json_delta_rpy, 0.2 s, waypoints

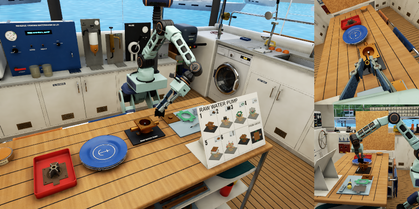R 560 -153 170, -4 -70 -71, -100 5 0, 23. Base. Camera 1389 -648 745, -75 43 -50, 47 88 5

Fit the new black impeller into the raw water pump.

{"arm": {"position": {"x": -7.8, "y": -55.0, "z": -4.0}, "rotation": {"roll": -0.3, "pitch": -0.4, "yaw": 2.0}}, "base": {"forward": -0.1, "left": -0.1, "turn_left": 0.0}}
